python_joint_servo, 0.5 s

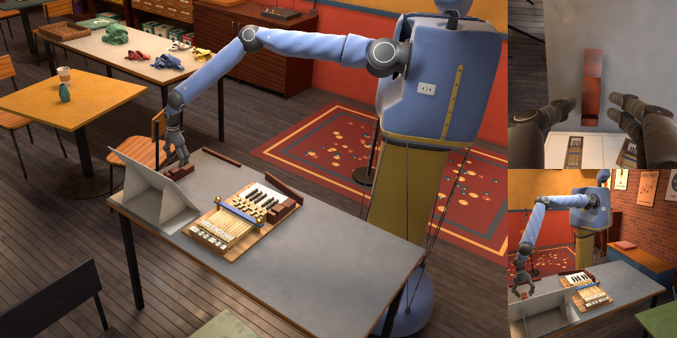R joints 39 97 -94 58 -42 31 0, 206 -1140 99, 0 1 -100, 42 91 1, 54, tips 0 -39 177, 15 38 178, -15 37 178. Torso joints 860. Base. Camera 1926 -308 1293, -81 -20 -55, -26 97 2
arm.servo_j([0.680, 1.689, -1.639, 1.013, -0.729, 0.535, -0.005])
arm.gripper.move(0.054)
arm.move_thumb(0.000, -0.039, 0.177)
arm.move_index(0.015, 0.038, 0.178)
arm.move_middle(-0.015, 0.037, 0.178)
torso.move(0.860)
base.move(0.000, 0.000, 0.000)

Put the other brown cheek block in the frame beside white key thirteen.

arm.servo_j([0.652, 1.640, -1.692, 0.969, -0.639, 0.563, 0.044])
